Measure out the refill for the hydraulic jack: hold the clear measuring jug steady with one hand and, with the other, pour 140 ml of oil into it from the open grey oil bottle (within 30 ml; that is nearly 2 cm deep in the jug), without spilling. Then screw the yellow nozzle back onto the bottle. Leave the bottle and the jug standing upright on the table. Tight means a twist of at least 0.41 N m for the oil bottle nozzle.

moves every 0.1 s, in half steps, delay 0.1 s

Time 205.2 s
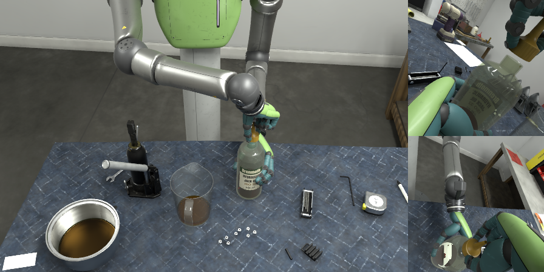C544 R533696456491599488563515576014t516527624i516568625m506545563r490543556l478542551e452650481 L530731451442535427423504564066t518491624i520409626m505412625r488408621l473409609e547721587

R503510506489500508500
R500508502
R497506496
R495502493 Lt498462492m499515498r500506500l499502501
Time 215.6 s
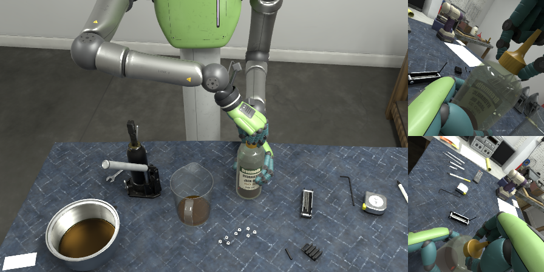C544 R532703455501600501587500451014t514526624i516566625m506544563r490541556l478541551e426645480 L530731451441535427423505564065t518491624i520409626m504412625r488408622l472410609e547721587

R502500500500570502500
R502498500500560500500
R500498500500556502500 L500502500
R500500500502556502500e542502498
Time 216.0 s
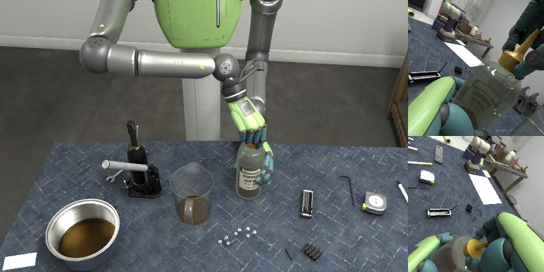C544 R532703455501600500554499416015t514526624i516566625m506545562r490543556l478541551e430648479 L530731451441535427423504564065t519491624i520409626m504412625r488409622l472410609e547721587

R502500500502556502500e547500499
R500500500500554502500t507537484
R500500500500556502500 Lt498462492i501513502r500506500
R500500500502556502500
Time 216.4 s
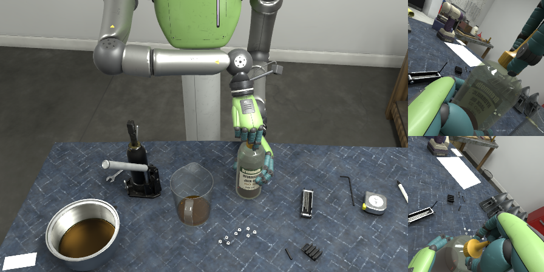C544 R532703455501600500516499401015t514526624i516566625m506545562r490543556l478541551e439649479 L530731451441535427423504564065t519491624i520409626m504412625r488409622l472410609e547721587

R500500500503556504500
R500500500503554504500e554504508
R500500502502554502500t510538484e553496508 Lt497461492i500516501
R500500502502552502500e551494508
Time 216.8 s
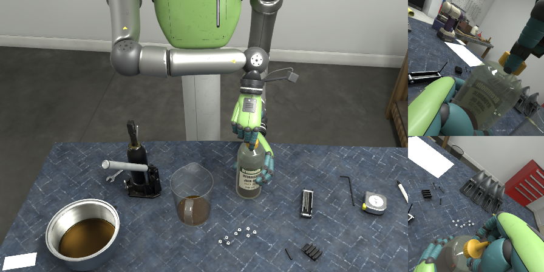C544 R532703455501600500476500403014t510526624i517566625m506545562r490543556l478541551e450651481 L530731451441535427423504564066t519491624i521407627m504412625r488409621l472411609e547721587

R500500502502540502500t514537484
R500500500503528504500t516538484i505464483 Li500513501
R498500500503522504500
R500502502500520502500t518538483
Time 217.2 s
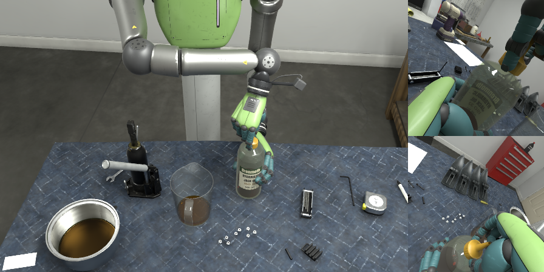C544 R532703455501600500452500412014t507526623i517565625m506545562r490543556l478541551e457651482 L530731451441535427423504564066t518491624i520409627m504412625r488409621l472411609e548721587

R500502502500520502500
R500500500502520502500t519538483
R500500500500498500500 L500500500500500500500
hold
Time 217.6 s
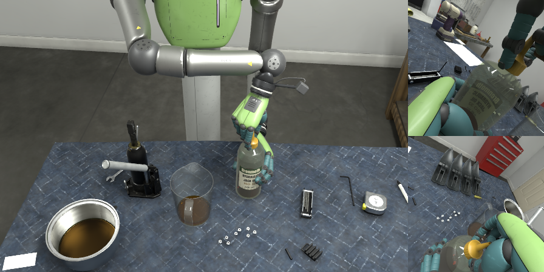C544 R532703455501600499442500418014t508526624i517565625m506545562r490543556l478541551e461652483 L530731451440535428424504564066t518491624i520409627m504412625r488409621l472411609e548721587

Rt520539482i505465483
hold
hold
R500500500500512500500
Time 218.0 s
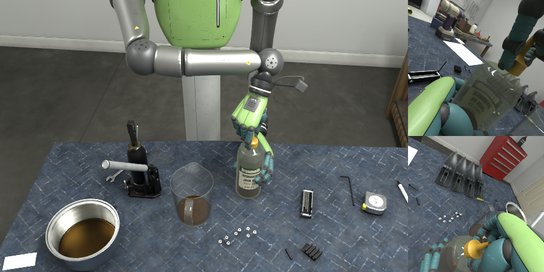C544 R532703455501600499446500416014t510526624i517565625m506545562r490543556l478541551e459652483 L530731452440535428424503565066t518491624i520409627m504412625r488409621l472411609e550721587

R500500500500524500500t520539482i506466484
R502502500502528502500e528492507
R500500500502528502500e525480505
R500500500500518500500e517486503
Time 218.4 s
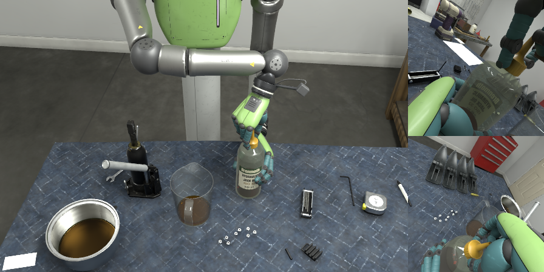C544 R532703455501600499435500424014t509526624i516565625m506545562r490543556l478541551e462652484 L530731452439535428424503565066t518491624i520409627m504413625r488409621l472411609e550721587

hold
hold
L500500500500500500500
hold
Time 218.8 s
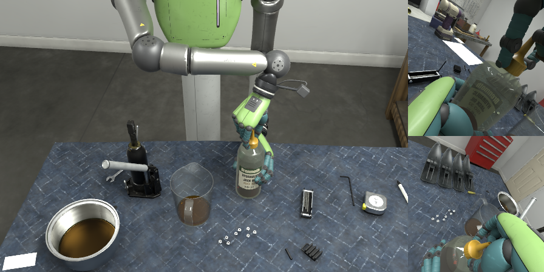C544 R532703455501600499432500427014t509526624i515565625m506545562r490543556l478541551e464650484 L529731452439535429425503566066t517491624i520409627m504412625r488409621l472410609e551721587

hold
hold
Rt515535486i505471488 Lt499466494i501510501m500512498r500505500l500502501
Rt509515497i502487497 Lt499486499i500504501m500505500r500502500l500501500
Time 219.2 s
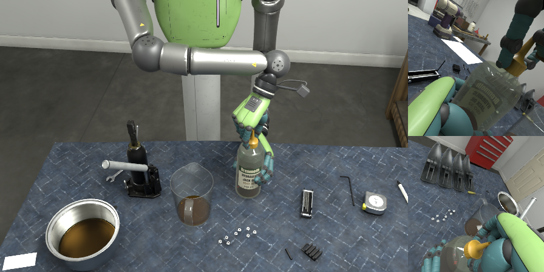C544 R532703455501600499432500427014t509526624i515565625m506545562r490543556l478541551e464650484 L529731452438534430426502567066t517491624i520409627m504412625r488409621l472410609e553721586

Rt500499500i499500500 Lt500501500i500499500m500499500r500499500l501500500
Ri499501500 Lt500501500r500499500l500499500
Rt502498500i499501500 Lt499500500i500499500m500498500r500498500l501501500
Rt502498500i499502500 Lt499500500i500499501m500498500r500497500l500498499
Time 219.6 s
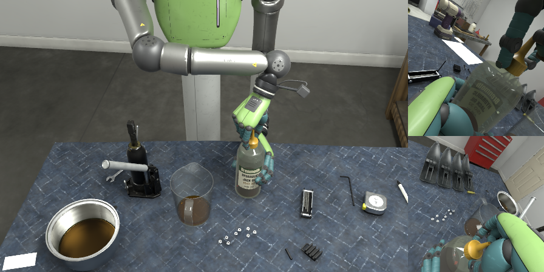C544 R532702455501600499431500427018t507524624i516567626m506545562r490543556l478541551e464650484 L530731452439535429425503566072t518495624i520406626m504411625r487408621l473409609e552721587

Rt502496500i499504500m500500501 Lt499502500i500500501m500496500r500495500l500497499
Rt504491500i500511499m500500502r500499502l501498503 Lt497512500i500492499m500491500r500491500l499490496
Rt504490500i500513499m500498509r500498506l500498505 Lt496515499i501491497m500486500r500491500l500490496
Rt504494501i500508500m500498512r500499504l500499504 Lt496517497i501490497m500488500r500493500l499489495
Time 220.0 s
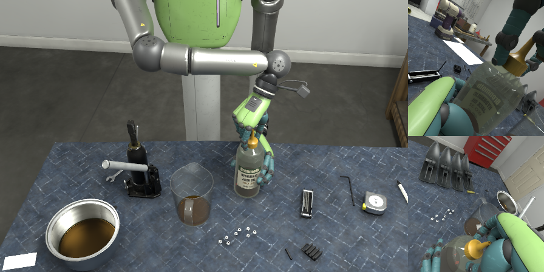C544 R532702455501600499431500428028t511517624i515575625m506545563r490542557l479540552e464650484 L530731452439535429425503566088t517504624i520400626m504404625r487400622l473404607e551721587

Rm500499508r500497504l500500502 Lt499508498i501495498r500495500
Rt502500500m500501508r500498504l501500502 Lt500501500i500499500
Rm500501507 Li500502501m500499500
Lt500498501
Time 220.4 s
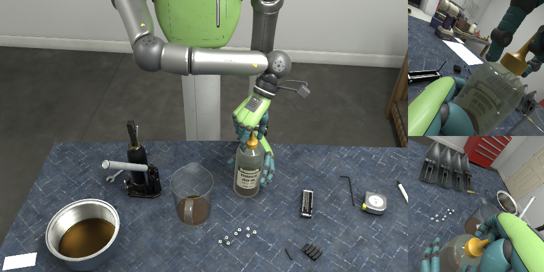C544 R532703455501600499431500428034t514513624i515581625m506544576r490539563l479539556e464650484 L530731452439535429425503566096t515514622i521393624m504394625r487393622l472397603e551721587

Rm500500503r500501502l500500502
Rm500501501
Rt500499500l500500502 Lt500499500
R500484500m500501498 L508492509500496498500
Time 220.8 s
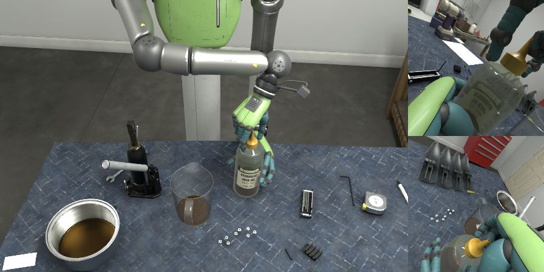C544 R532703455501600499431500428034t515513624i515581625m506544580r490540565l478539559e464650484 L529731452439535429425503566096t515513623i521394624m504394625r487393622l472397603e551721587

R500464500t500498500i500502500m500501497e501472496 L518480521
R500442500m500500497e498442492 L529468535
R496428503500500498500m500498496e492430491 L539460545
R472428514496500489500t500496500i500504500m500498497e452430483 L545456552
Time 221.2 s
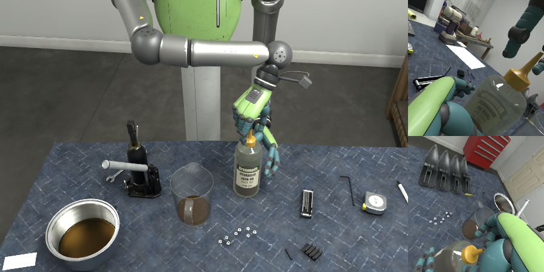C544 R532694455501600499431500428037t515512624i515582625m506545577r490540566l478539559e464644483 L534726457441535427423504564096t515512623i521395624m504394625r487393622l472397603e552720591

R444440525490500478500t500498500i500501500e410440477 L545456554
R429456532487502474500t500495500i500505500e392454480 L538462550
R431468534489502474500t500499500i500501500e394456490 L535468542
R441478530491500477500t500495500i500505500e410468497 L527476531
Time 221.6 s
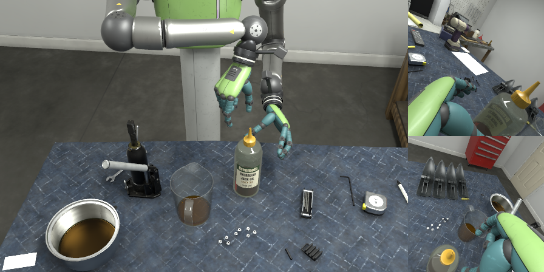C544 R521682460517598491431505428042t515508624i515586626m506543574r490540566l478539559e448631479 L543717468441535428424504564096t515512623i521395624m504394625r487393622l472397603e564714602

R446482525492500481500t500498500i500501500e421486501 L521482522
R459486518493500485500t500496500i500504500 L511490512
R470490514494500489500
R483496507
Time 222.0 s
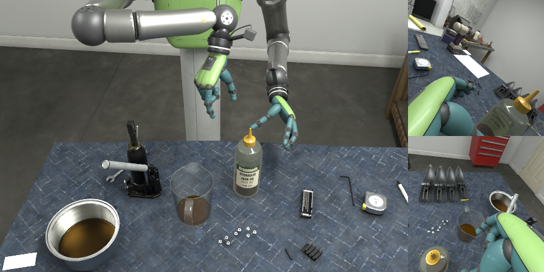C544 R511678465530594485432510427047t515504624i515589626m506543574r490540566l478539559e431626479 L547713473441535428424504564096t515512623i521395624m504394625r487393622l472397603e569711607

R494498503500500498500
R500500500
hold
L500500502
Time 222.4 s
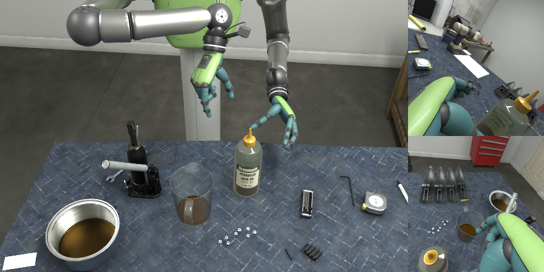C544 R510677466532593484432511427048t515503624i515591626m506543574r490540566l478539559e427627479 L547713473441535428424504564096t515512623i521395624m504394625r487393622l472397603e569711607

hold
L500500500
hold
hold
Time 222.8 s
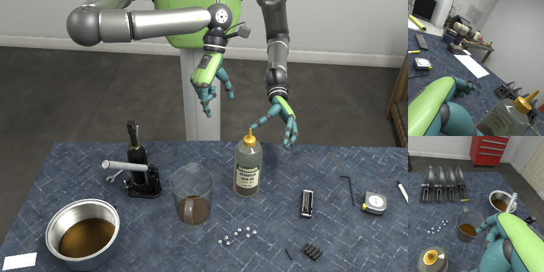C544 R510678466532594484432511427048t515503624i515591626m506543574r490540566l478539559e427627479 L547713473441535427424504564096t515512623i521395624m504394625r487393622l472397603e569711607

hold
hold
hold
hold
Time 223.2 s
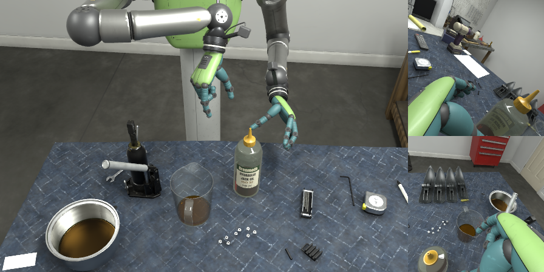C544 R510678466532594484432511427048t515503624i515591626m506543574r490540566l478539559e427627479 L547713473441535428424504564096t515512623i521395624m504394625r487393622l472397603e568711607

hold
hold
hold
hold
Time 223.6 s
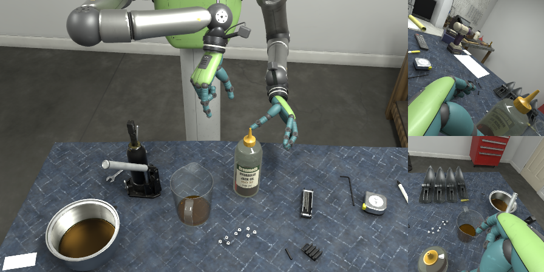C544 R510678466532594484432511427048t515503624i515591626m506543574r490540566l478539559e427627479 L547713473441535427424504564096t515512623i521395624m504394625r487393622l472397603e568711607

hold
hold
hold
hold
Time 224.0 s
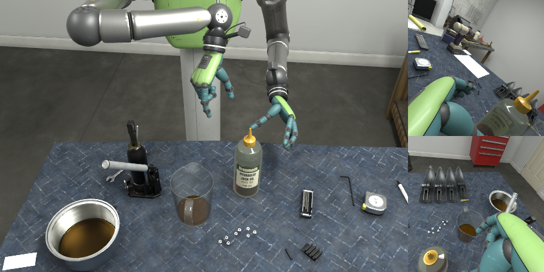C544 R510678466532594484432511427048t515503624i515591626m506543574r490540566l478539559e427627479 L547713473441535427424504564096t515512623i521395624m504394625r487393622l472397603e568711607

done
